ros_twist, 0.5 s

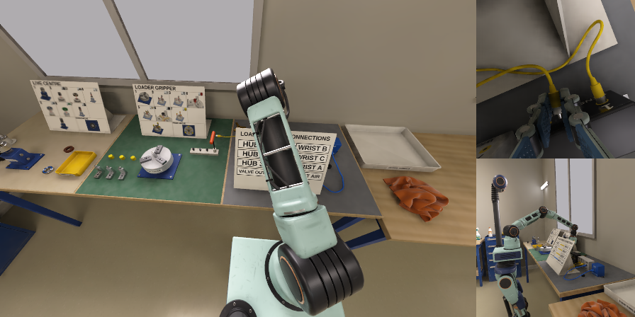R 595 65 925, -17 2 -99, 15 99 0, 14. Base. Camera -5 141 1560, 62 5 -79, 8 -100 0

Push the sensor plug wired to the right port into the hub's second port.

twist: {linear: {x: 0.003, y: 0.032, z: -0.035}, angular: {x: -0.02, y: -0.07, z: 0.25}}
gripper: {position: 0.000}
cmd_vel: {linear: {x: 0.000, y: 0.000}, angular: {z: 0.000}}
